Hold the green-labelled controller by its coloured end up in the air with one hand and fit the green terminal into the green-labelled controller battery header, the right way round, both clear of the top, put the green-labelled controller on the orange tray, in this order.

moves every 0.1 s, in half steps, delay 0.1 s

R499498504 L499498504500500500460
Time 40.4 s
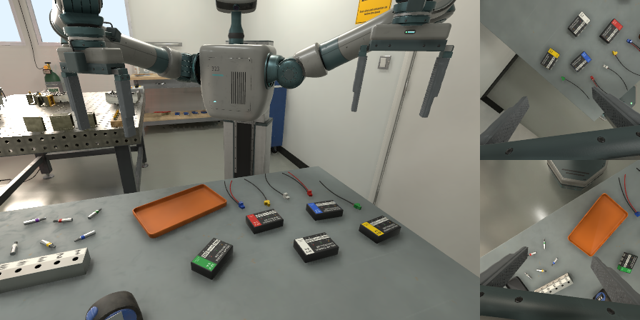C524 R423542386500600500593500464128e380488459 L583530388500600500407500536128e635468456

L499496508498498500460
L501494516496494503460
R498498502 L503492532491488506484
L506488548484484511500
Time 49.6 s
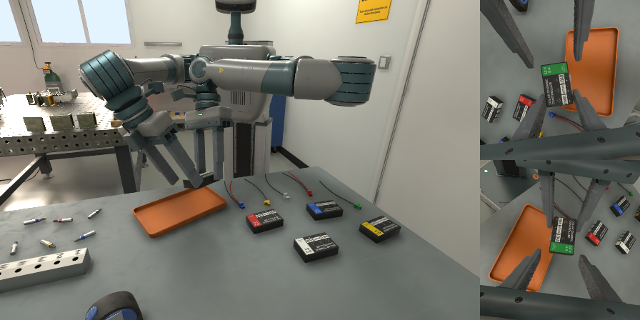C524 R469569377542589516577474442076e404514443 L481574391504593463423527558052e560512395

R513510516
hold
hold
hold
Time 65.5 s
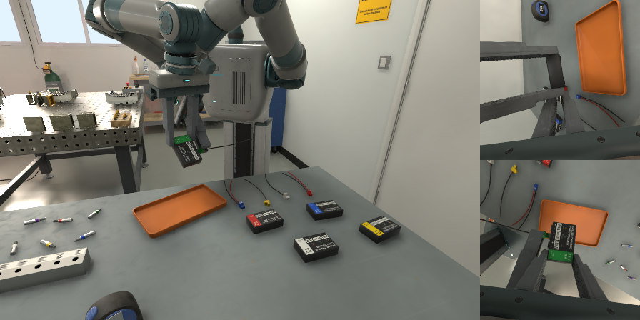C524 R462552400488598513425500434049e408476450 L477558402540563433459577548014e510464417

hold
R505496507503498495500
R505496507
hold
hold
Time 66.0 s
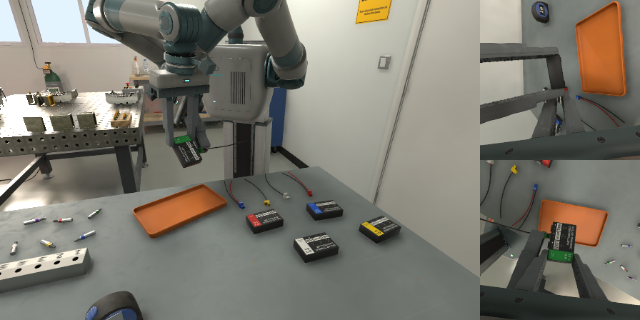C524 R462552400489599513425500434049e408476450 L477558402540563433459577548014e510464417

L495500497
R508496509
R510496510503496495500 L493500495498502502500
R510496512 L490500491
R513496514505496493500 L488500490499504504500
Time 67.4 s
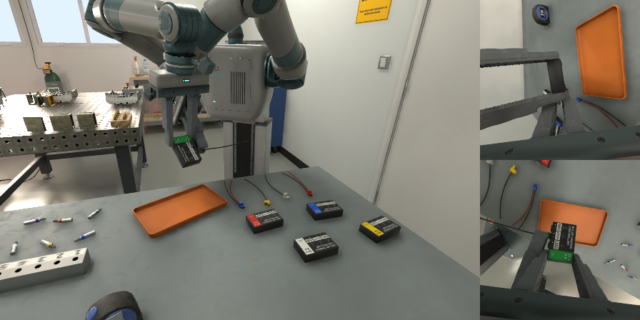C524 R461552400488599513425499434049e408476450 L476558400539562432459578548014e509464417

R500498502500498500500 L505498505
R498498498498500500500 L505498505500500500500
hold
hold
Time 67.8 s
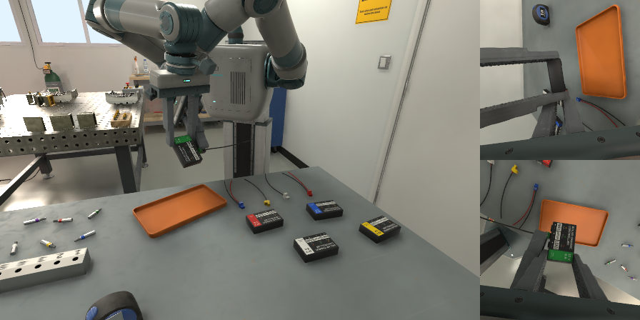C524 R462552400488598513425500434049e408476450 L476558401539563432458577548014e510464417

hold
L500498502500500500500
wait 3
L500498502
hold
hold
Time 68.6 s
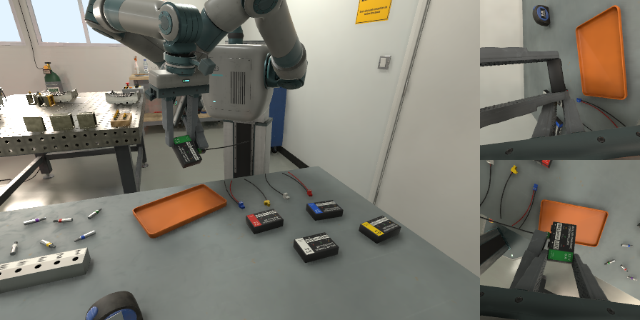C524 R461552400488599513425500434049e408476450 L476558400538562432458577548014e510464417

hold
L503498504500500500516
hold
hold
L499494508
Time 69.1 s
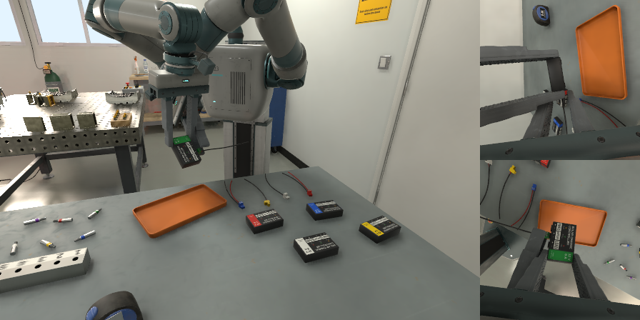C524 R461553400488599512425499434049e408476450 L476558400538562432459577548030e510464417

L499490516502498500500
L495478531
L489468544
R498500502498500498500 L485460553e477466534
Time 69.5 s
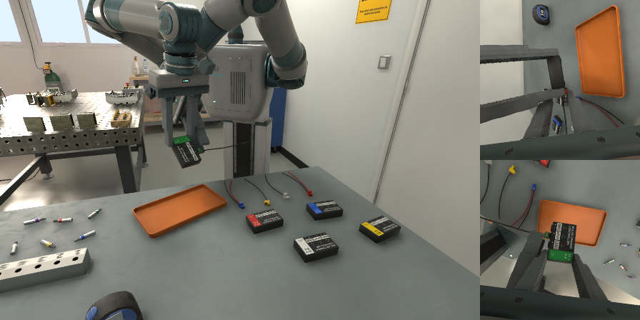C524 R461553400488599512425499434049e408476450 L476557402539563433458577548030e510463417

R496506499493500497500 L485456555e472450549
R488518492488500490500 L488462549e474450551
R482532487481500485500 L493470542
R476546480474500478500 L497478531
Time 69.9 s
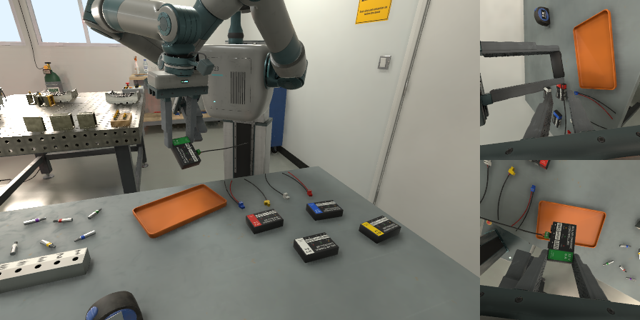C524 R461554399490599509425498434049e406476451 L473551410539563433458577548030e506456424

R473554474469502473500 L502484524
R471558473466502469500 L504488522
R471558473464500470500 L505490519
R471558473464500470500 L505492517
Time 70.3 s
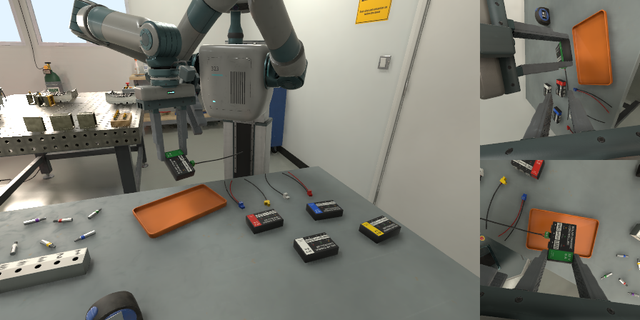C524 R456562395503600494424498435049e392481455 L473548415539563433458577548030e505453428

R469558473464500470500 L504492513
R471560474464502470500
R471562474467502471500
R476566480471500474500
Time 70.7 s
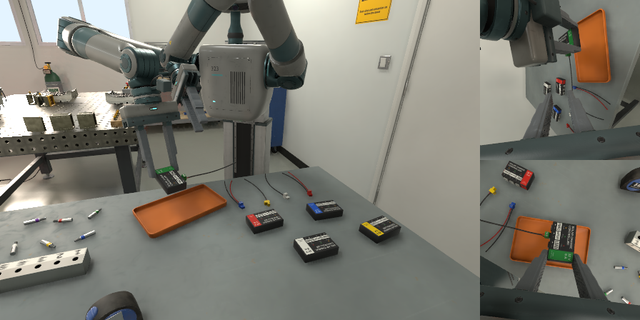C524 R451572390519595475424498436049e375491462 L473547417539563433458577548030e504452428

R481572485477500482500e452574527
R488568490484500489500e470562515
R495558495e485546507
R500540498e494532501
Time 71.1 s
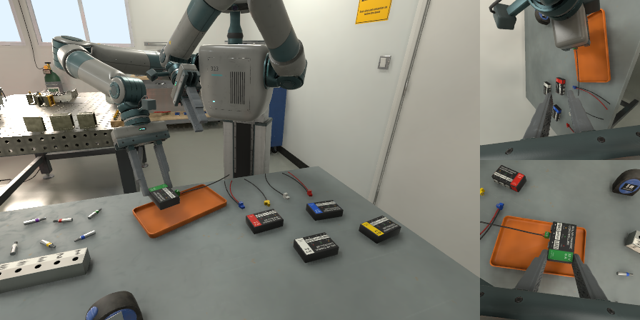C524 R447583387530588462423498436049e366503467 L473547417539563433458577548030e505452428

Re500518498
hold
hold
hold
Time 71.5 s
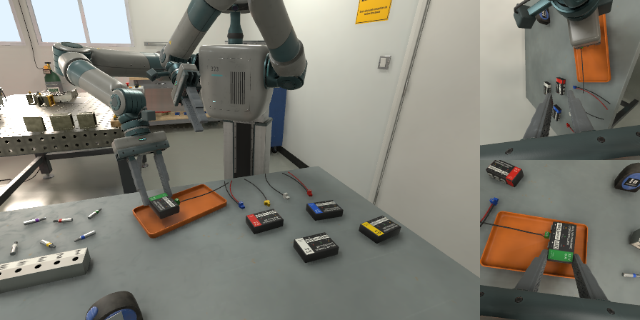C524 R447589387530587460423498436049e365506467 L473547417539563433458577548030e505452428

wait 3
R504498501
R506496501 L504498501
hold
hold
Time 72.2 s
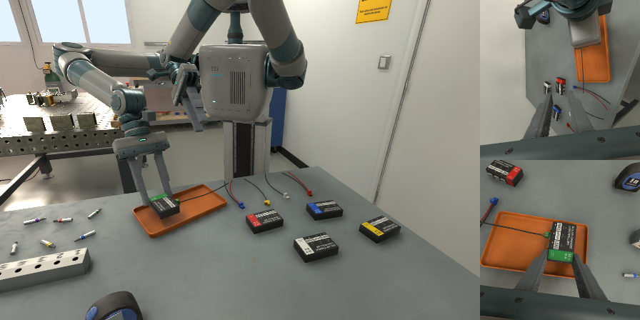C524 R447589387530587461423498436049e365506467 L473547417539563433458577548030e505452428

hold
R502498502
R502502502
R504506501500500498500
R505512503
R505518505502500498500
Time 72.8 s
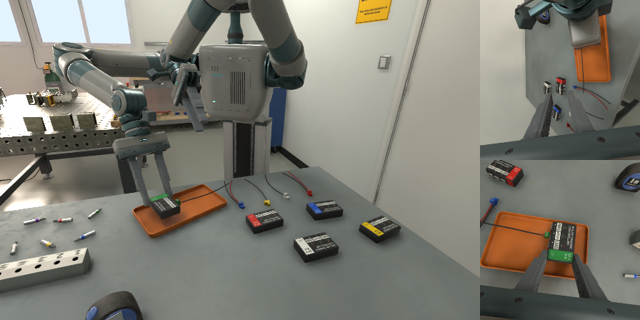C524 R448589387531587461423498436049e365507467 L474547417539563433458577548030e505452428

R505522505
R505522505
R505520505
R505514505
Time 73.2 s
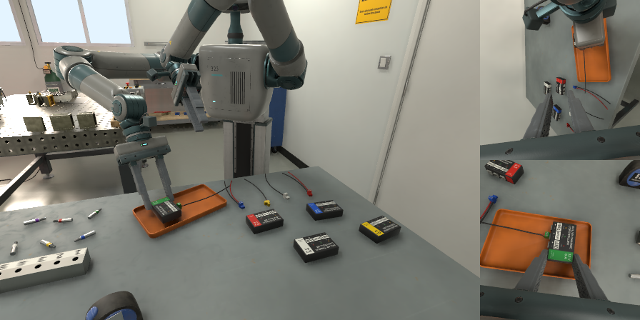C524 R448593387531587461423499436049e365509466 L474547417539563433458577548030e505452428

hold
hold
R502504502502500500500
hold
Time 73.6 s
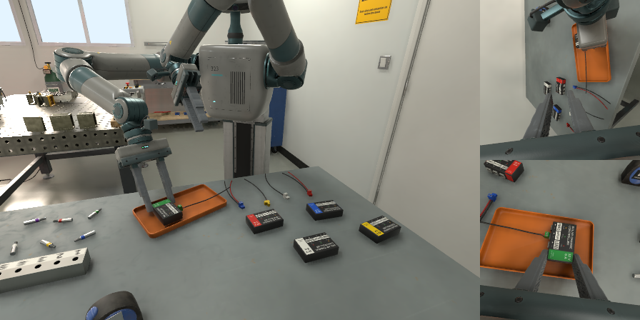C524 R448594387532586461423499436049e365510466 L474547417539563433458577548030e505452428

hold
hold
R502498502500500500500
hold
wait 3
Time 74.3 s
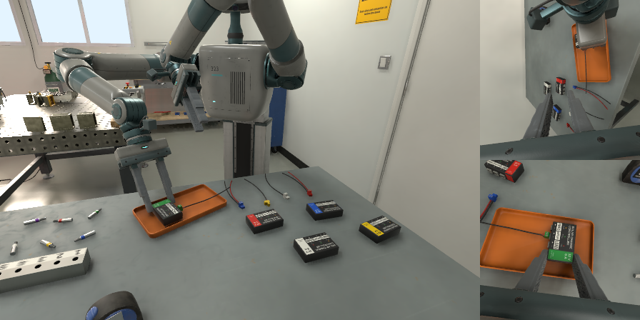C524 R448594387532587462423501436049e365511466 L474547417539563433458577548030e505452428

hold
hold
hold
R502498502500500500512
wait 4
R500496502
R501490504
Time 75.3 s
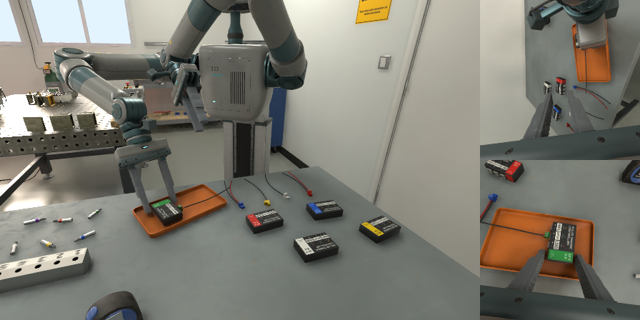C524 R448594387532587462423501436061e365511466 L474547417539563433458577548030e505452428

R497474509498500502500
R496456511
R492434514
R493416515
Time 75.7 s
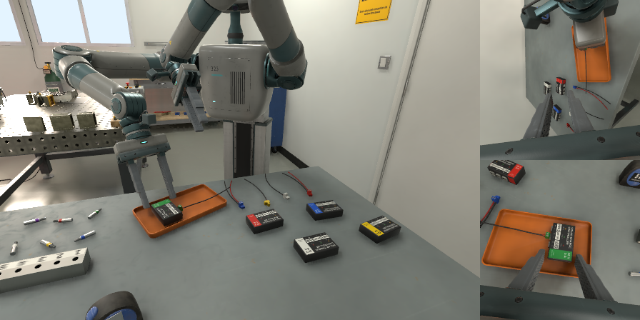C524 R447590388532587462423500436061e365509467 L474547417539563433458577548030e505452428

R493404515e486446523
R492404514e491444520
R494416511
R497434509
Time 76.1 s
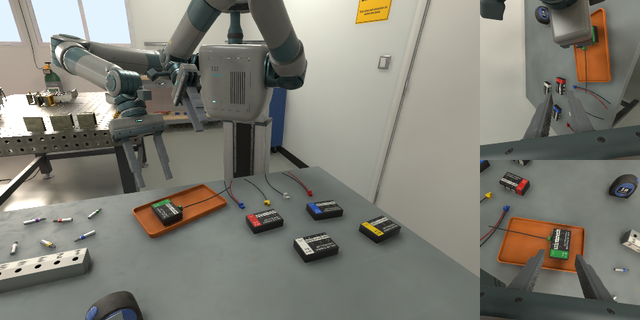C524 R446575390532587461423500436061e362500471 L474547417539563433458577548030e505452428

R499458506
R501476504
hold
hold
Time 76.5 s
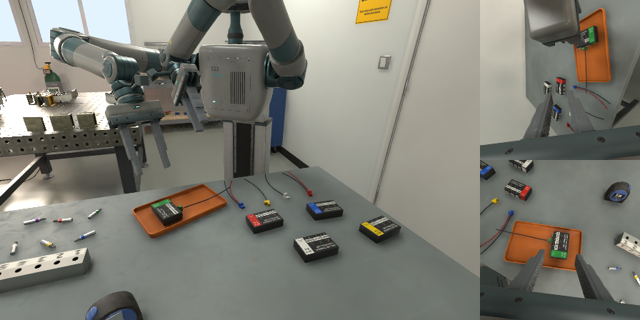C524 R445569391532587462423500436061e361496473 L474547417539563433458577548030e505452428

hold
R502498502
hold
hold
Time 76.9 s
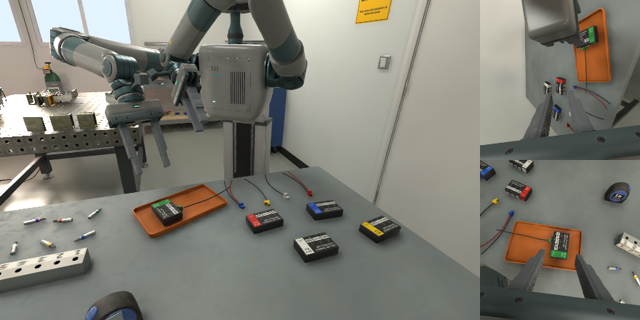C524 R445568391532587462423500436061e362495473 L474547417539563433458577548030e505452428

hold
hold
hold
hold
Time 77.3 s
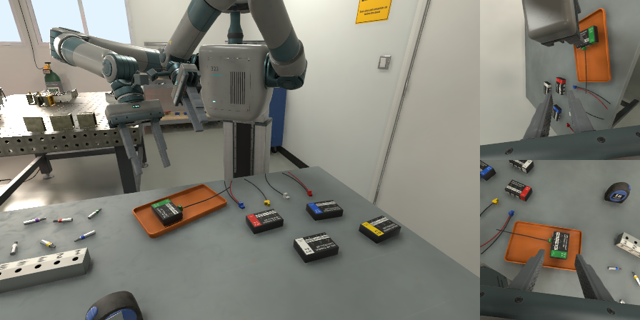C524 R445568391532587462423500436061e361495473 L474547417539563433458577548030e505452428

done
